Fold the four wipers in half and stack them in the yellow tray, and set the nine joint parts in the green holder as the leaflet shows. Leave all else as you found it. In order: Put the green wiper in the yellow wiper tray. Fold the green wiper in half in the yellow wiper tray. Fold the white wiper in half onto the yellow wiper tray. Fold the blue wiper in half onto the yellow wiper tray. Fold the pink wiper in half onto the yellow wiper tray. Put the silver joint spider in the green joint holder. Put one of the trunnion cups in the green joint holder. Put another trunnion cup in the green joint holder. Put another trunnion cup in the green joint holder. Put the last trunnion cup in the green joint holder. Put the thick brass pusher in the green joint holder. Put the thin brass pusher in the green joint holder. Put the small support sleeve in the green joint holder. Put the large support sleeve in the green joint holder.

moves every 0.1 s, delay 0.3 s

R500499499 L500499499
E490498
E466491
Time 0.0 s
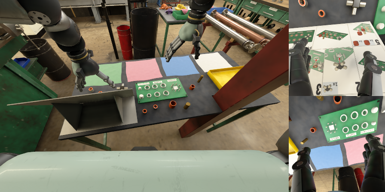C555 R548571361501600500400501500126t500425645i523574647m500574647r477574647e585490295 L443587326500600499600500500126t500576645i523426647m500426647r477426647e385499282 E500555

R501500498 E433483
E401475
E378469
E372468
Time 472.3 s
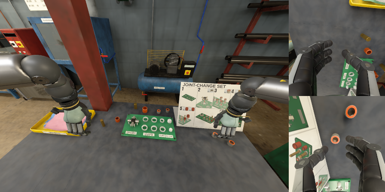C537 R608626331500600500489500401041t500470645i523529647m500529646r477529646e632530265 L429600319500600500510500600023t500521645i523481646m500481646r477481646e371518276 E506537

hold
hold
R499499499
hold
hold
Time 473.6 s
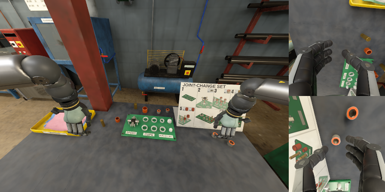C537 R609627332500600500490500401041t500470645i523529647m500529646r477529646e632531266 L429600319500600500510500600023t500521645i523481646m500481646r477481646e371518276 E506537

R501513499
R500510499e502511502
R500506499e503511500
R500503499
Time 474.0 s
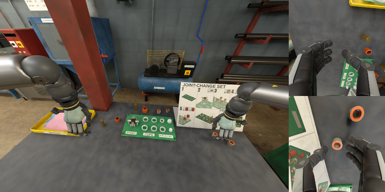C537 R609633333500600500490500401041t500470645i523529647m500529646r477529646e632533268 L429600319500600500510500600023t500521645i523481646m500481646r477481646e371518276 E506537

hold
hold
hold
Rt500503500i500496500m500497500r500497500
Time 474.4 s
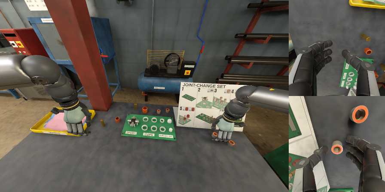C537 R609636332500600500490500401041t500470645i523529647m500529646r477529646e632537268 L429600319500600500510500600023t500521645i523481646m500481646r477481646e371518276 E506537

Rt500507500i500493500m500493500r500494500
Rt500510500i500490500m500490500r500490500
Rt500505500i500495500m500495500r500496500
Rt500505500i500495500m500495500r500496500
Rt500501500i500499500m500499500r500501500
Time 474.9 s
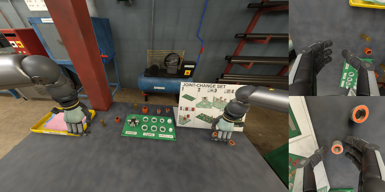C537 R609636332500600500490500401034t500473645i523525647m500525646r477526646e632537268 L429600319500600500510500600023t500521645i523481646m500481646r477481646e371518276 E506537

Rt500505498i500497499m500497499r500498499
Rt500509497i500496499m500495499r500495499
Rt500512496i500494498m500493498r500494499
Rr500495499
Rt500510497i500496499m500490497r500496499
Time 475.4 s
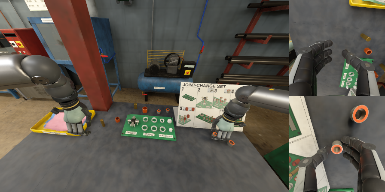C537 R609636333500600500490500401024t500480644i523518646m500521647r477520646e632537268 L429600319500600500510500600023t500521645i523481646m500481646r477481646e371518276 E506537

Rt500508498m500489497
Rt500507498
Rt500505499m500491498
Rt500504499i500501501m500492498r500501501
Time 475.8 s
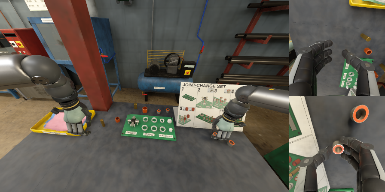C537 R609636333500600500490500401022t500483644i523513645m500522647r477515645e632537268 L429600319500600500510500600023t500521645i523481646m500481646r477481646e371518276 E506537

R500495499t500502499i500502501m500493498r500502501
R499487499t500502499i500502501
R495479499t500501500i500502501m500494499r500502501
R489475498t500501500
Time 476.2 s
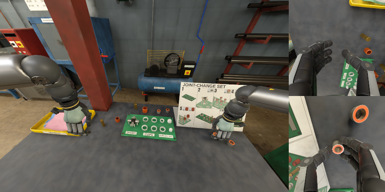C537 R609636332500600500490500401023t500482644i523513645m500522647r477515645e632537268 L429600319500600500510500600023t500521645i523481646m500481646r477481646e371518276 E506537

R480475499m500493498
R469478500t500503499m500494498
R463484502t500502500
R463491503i500501500m500495499r500501500e485490518
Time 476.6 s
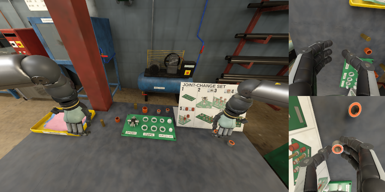C537 R604626332500600500490500401024t500480645i523515646m500521647r477517646e632533267 L429600319500600500510500600023t500521645i523481646m500481646r477481646e371518276 E506537

R465496502e485491518
R464497503t500502499m500496499
R464498504i500501500r500501500
R463498505
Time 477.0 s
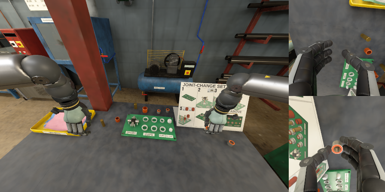C537 R589622334500600500490500401024t500479645i523516646m500520647r477517646e626528274 L429600319500600500510500600023t500521645i523481646m500481646r477481646e371518276 E506537

R463498505
R463498505t500503499m500495499
R463498506t500505499i500499500r500499500
R464498506e474495521
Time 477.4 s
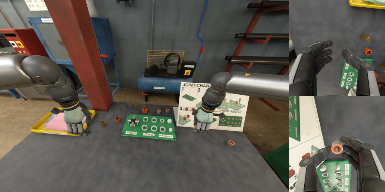C537 R573621336500600500490500401024t500479645i523516646m500520647r477518646e619527283 L429600319500600500510500600023t500521645i523481646m500481646r477481646e371518276 E506537

R464498507
R465499507t500503499
R466500508t500502499
R466499510i500501500m500495498r500501500
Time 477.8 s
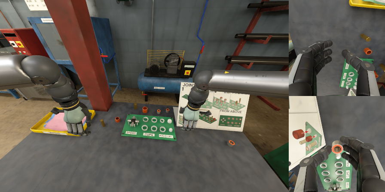C537 R557621340500600500490500401023t500480645i523516646m500521647r477517646e608526292 L429600319500600500510500600023t500521645i523481646m500481646r477481646e371518276 E506537

R467499513t500501499
R466500517t500501500m500496499
R467501519t500502499m500496499
R468501521t500505499i500499500m500495499r500499500
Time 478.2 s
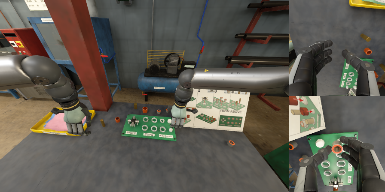C537 R544621344500600500490500401023t500479645i523516646m500520647r477518646e600526298 L429600319500600500510500600023t500521645i523481646m500481646r477481646e371518276 E506537

R470502520t500506499e462503513
R472503519r500498500
R476504517t500504499r500499500
R479507513t500503499
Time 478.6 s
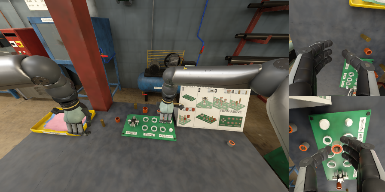C537 R528622354500600500490500401023t500480645i523516646m500520647r477518646e580527306 L429600319500600500510500600023t500521645i523481646m500481646r477481646e371518276 E506537

R485510508t500502499m500495498r500501500
R490512505t500501499i500501500
R495510502
Rm500496499r500501500
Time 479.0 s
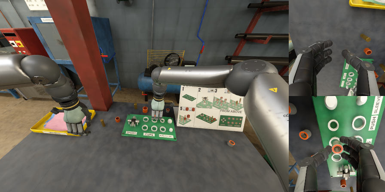C537 R519625360500600500490500401023t500480645i523515646m500521647r477517646e569531310 L429600319500600500510500600023t500521645i523481646m500481646r477481646e371518276 E506537

hold
Rt500505499i500499500m500495499r500499500
Rt500506499
hold
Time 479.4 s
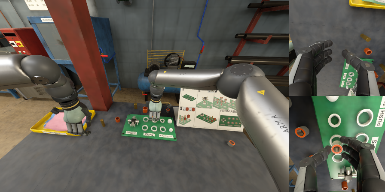C537 R517628361500600500490500401024t500479645i523516646m500520647r477518646e567533310 L429600319500600500510500600023t500521645i523481646m500481646r477481646e371518275 E506537

Rt500504499
R502499499t500502499
Ri500501500m500495498r500501500
Rt500501499
Rm500496499
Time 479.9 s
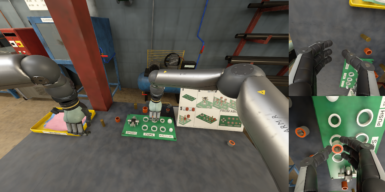C537 R517628361500600500490500401023t500480645i523515646m500521647r477517646e567532310 L429600319500600500510500600023t500521645i523481646m500481646r477481646e371518276 E506537

Rr500501500
Rt500504499i500499500m500495499r500499500
R502501499t500505499
R502503499
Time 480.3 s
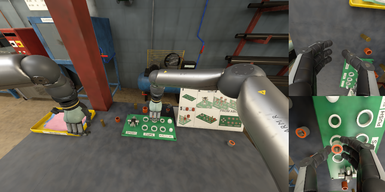C537 R517628361500600500490500401024t500479645i523516646m500520647r477518646e567532310 L429600319500600500510500600023t500521645i523481646m500481646r477481646e371518276 E506537

R502505499m500494498
R502506499t500503499m500495498
R502507499t500502500i500501500r500501500
R501506499m500496499
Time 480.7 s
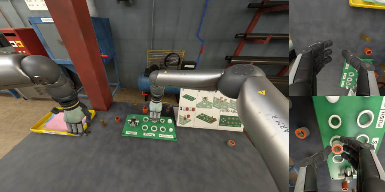C537 R518629361500600500490500401023t500480645i523515646m500521647r477517646e567533311 L429600319500600500510500600023t500521645i523481646m500481646r477481646e371518276 E506537

R501505499t500501500
R501503499r500501500
hold
Ri500501500
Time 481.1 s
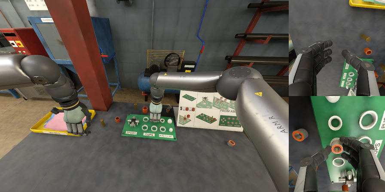C537 R518632361500600500490500401024t500479645i523516646m500521647r477517646e567535311 L429600319500600500510500600023t500521645i523481646m500481646r477481646e371518276 E506537

hold
Rm500497500
Rm500498500
R501501499t500501500m500499500
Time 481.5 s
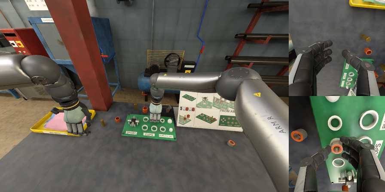C537 R518633362500600500490500401024t500479646i523517646m500520647r477518646e567535311 L429600319500600500510500600023t500521645i523481646m500481646r477481646e371518276 E506537

R501500499t500499500m500501500
Rr500501500
Rt500499500i500501500m500501500r500502500
R501498498t500499500i500502500m500502500
R501495498t500496500i500504500m500504500r500504500
R501490498t500493499i500508500m500507500r500507500
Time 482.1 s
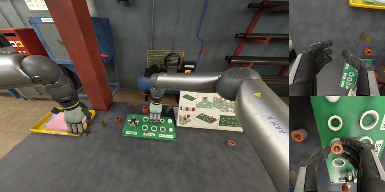C537 R518633361500600500490500401026t500478646i523517646m500521646r477519646e567535311 L429600319500600500510500600023t500521645i523481646m500481646r477481646e371518276 E506537

R501487498t500492499i500510500m500508500r500509500
R502484497m500505500
R503485496t500497500
R503490497
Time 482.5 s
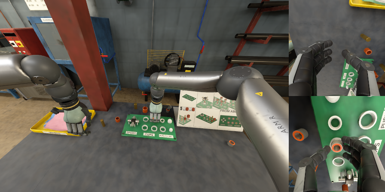C537 R518631361500600500490500401032t500475646i523521646m500524646r477522646e568534311 L429600319500600500510500600023t500521645i523481646m500481646r477481646e371518276 E506537

R502496499
hold
hold
R508497492
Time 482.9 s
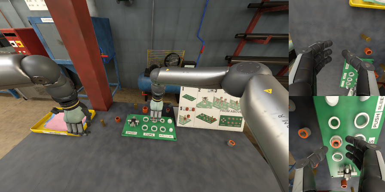C537 R519625360500600501490501401042t500469645i523528646m500529647r477529646e569531310 L429600319500600500510500600023t500521645i523481646m500481646r477481646e371518276 E506537

R517495485
R528492479
R535491473e539489487
R538491473
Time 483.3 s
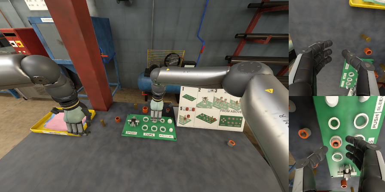C537 R521625358500600500490500401042t500469645i523529646m500529647r477529646e574530309 L429600319501600500510500600023t500521645i523481646m500481646r477481646e371518275 E506537

R539492474
R540495477
R540497480
R542498481
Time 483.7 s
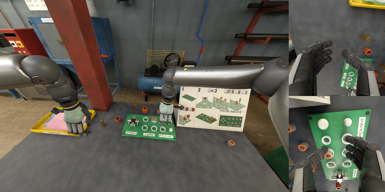C537 R533622349500600501490501401042t500469645i523529646m500529647r477529646e587526304 L429600319500600500510500600023t500521645i523481646m500481646r477481646e371518276 E506537

R543499482e532499477
R544499483
R545500483
R545500484
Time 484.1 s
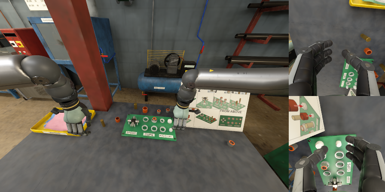C537 R553620339500600501490501401042t500469645i523529646m500529647r477529646e608525292 L429600319500600500510500600023t500521645i523481646m500481646r477481646e371519276 E506537

R546500485
R546499486e525504472
R545500486e522503472
R545499487
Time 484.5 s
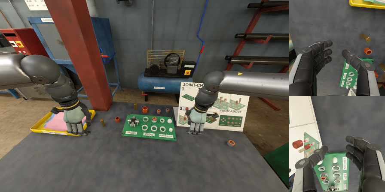C537 R570620333500600500490500401042t500469645i523529646m500529647r477529646e619527283 L429600319500600500510500600023t500521645i523481646m500481646r477481646e371518276 E506537

R545500488
R546500488
R544500488
R544501489
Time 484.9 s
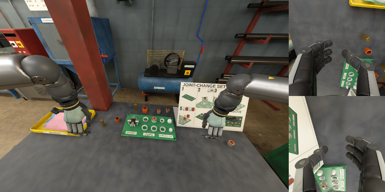C537 R589620328500600500490500401042t500469645i523529646m500529647r477529646e630529269 L429600319500600500510500600023t500521645i523481646m500481646r477481646e371518276 E506537

R541504490
R537510491e508508484
R533515493
R526515495
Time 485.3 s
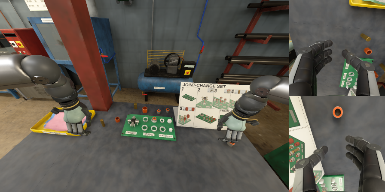C537 R609621323500600500490500401042t500469645i523529646m500529647r477529646e637534257 L429600319500600500510500600023t500521645i523481646m500481646r477481646e371518276 E506537

R517511496
R509505497
hold
hold
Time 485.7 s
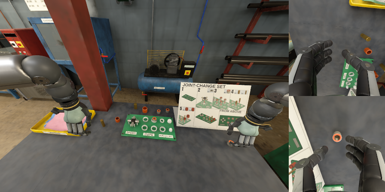C537 R624627320500600500490500401042t500469645i523529646m500529647r477529646e640539251 L429600319500600500510500600023t500521645i523481646m500481646r477481646e370518276 E506537

R499499499
hold
hold
R499499499
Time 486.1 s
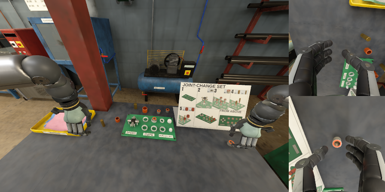C537 R625628320500600500490500401042t500469645i523529646m500529647r477529646e640540250 L429600319500600500510500600023t500521645i523481646m500481646r477481646e371518276 E506537

R498499499
hold
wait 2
R500504500
R500510500
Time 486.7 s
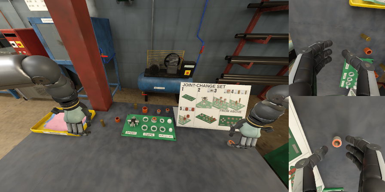C537 R625628320500600500490500401042t500469645i523529646m500529647r477529646e640540250 L429600319500600500510500600023t500521645i523481646m500481646r477481646e371518276 E506537

R499512499
R499511500
R500511499
R500510499
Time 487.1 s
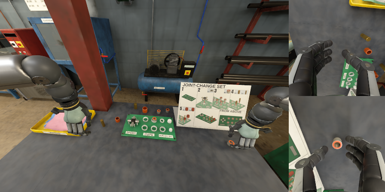C537 R625631320500600500490500401042t500469645i523529646m500529647r477529646e640540251 L429600319500600500510500600023t500521645i523481646m500481646r477481646e371518276 E506537

R500506499
hold
hold
R499499499
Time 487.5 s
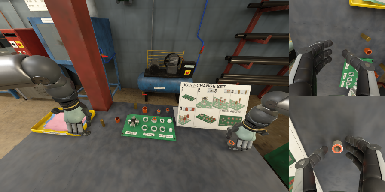C537 R625636320500600500490500401042t500469645i523529646m500529647r477529646e640542252 L429600319500600500510500600023t500521645i523481646m500481646r477481646e371518276 E506537

Rt500502500i500499500m500498500r500499500
Rt500506500i500495500m500495500r500495500
Rt500509500i500492500m500492500r500492500
Rt500506500i500495500m500495500r500490500
Rt500506500i500495500m500495500r500495500
Rt500504500i500495500m500495500r500496500
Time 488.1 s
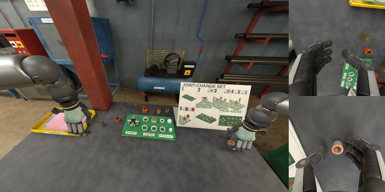C537 R625636320500600500490500401037t500472645i523526646m500526647r477527646e640542252 L429600319500600500510500600023t500521645i523481646m500481646r477481646e371518276 E506537

Rt500504499i500498500m500498500r500499500
Rt500507497i500497499m500497499r500498499
Rt500511496i500496499m500495498r500496499
Rm500494498
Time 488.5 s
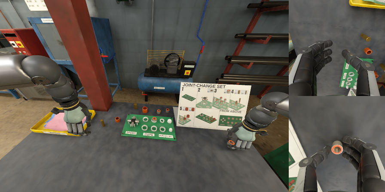C537 R625636320500600500490500401025t500478645i523520646m500521647r477520646e640542252 L429600319500600500510500600023t500521645i523481646m500481646r477481646e371518276 E506537

Ri500497499m500492498r500497499
Rt500506498m500491497
Rt500506498i500498499m500489497r500498499
R499498499t500505499i500499500r500499500
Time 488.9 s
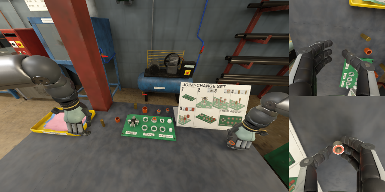C537 R625636320500600500490500401022t500483644i523516645m500523647r477516645e640542252 L429600319500600500510500600023t500521645i523481646m500481646r477481646e371518276 E506537

R499490499m500490497
R497481500t500505499i500500501
R490475501t500505499m500492499
R480473502t500504499i500501501m500493499r500501501e495486507
R468477504t500503499e492483513
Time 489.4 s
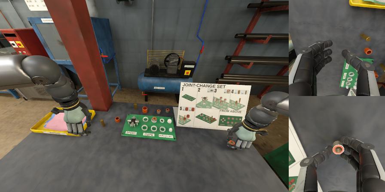C537 R625635320500600500490500401023t500482644i523515645m500522647r477515645e640542251 L429600319500600500510500600023t500521645i523481646m500481646r477481646e371518276 E506537

R460483507t500501500i500502500m500494498r500502501
R458491507i500502500
R460497507t500501500i500502500m500495498r500502500
R462499507t500501500m500496499
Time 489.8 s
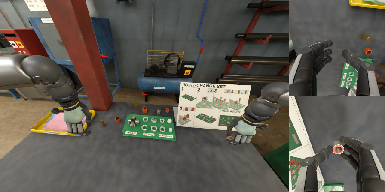C537 R615624322500600500490500401023t500482645i523515646m500522648r477516646e637535256 L429600320500600500510500600023t500521645i523481646m500481646r477481646e371518276 E506537

R461498507i500502500
R460498507t500501499e484491525
R460499507m500497499e481490526
R458499507m500496499e479491527
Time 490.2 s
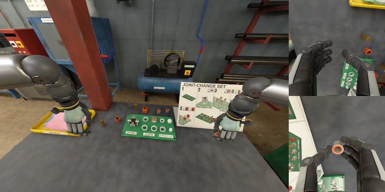C537 R600623325500600500490500401024t500481645i523517646m500522647r477517646e634532263 L429600319500600500510500600023t500521645i523481646m500481646r477481646e371518276 E506537

R458499507t500503499i500499500m500495499r500499500
R459499507t500506498i500497500m500494498r500498500
R459499508t500507498m500493498
R459499508
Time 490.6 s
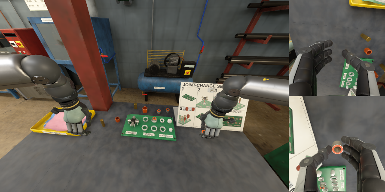C537 R582622328500600500490500401024t500480645i523519646m500522647r477518646e626528274 L429600319500600500510500600023t500521645i523481646m500481646r477481646e371518276 E506537

R459498508t500505499m500494499
R459499508t500504499m500495499e469496525
R459499508t500502499i500501500r500501500e468496524
R460499508i500502500e468498522
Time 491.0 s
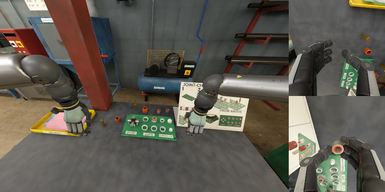C537 R562622333500600500490500401023t500481645i523516646m500521647r477516646e613527288 L429600319500600500510500600023t500521645i523481646m500481646r477481646e371518276 E506537

R461499508t500501500m500495499
R462499508t500501500m500496499r500501501
R463499507r500501500
R463500507m500495498
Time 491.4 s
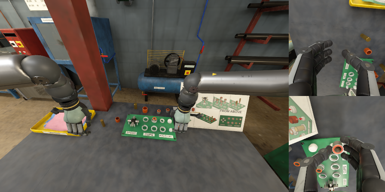C537 R546622336500600500490500401024t500481645i523517646m500522647r477516646e603525296 L429600319500600500510500600023t500521645i523481646m500481646r477481646e371518276 E506537

R465501508m500496499
R469507507
R473513506t500503499m500496499
R480513505
